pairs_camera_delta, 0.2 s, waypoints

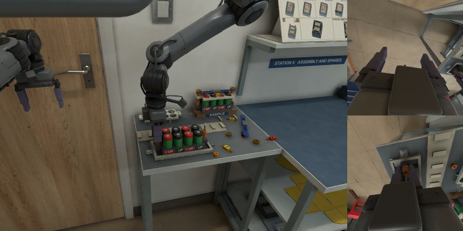R -60 74 745, -2 87 49, -24 -48 84, 24. L -444 -36 717, -2 87 49, 95 -13 27, 94. Base. Camera 507, 2 -87 -49

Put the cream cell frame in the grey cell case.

R: position x=+1 y=-25 z=-13 rotation rx=+0.1 ry=+0.1 rz=+0.0 | L: position x=+0 y=+0 z=+0 | base forward=+0 left=+0 turn_left=+0.0
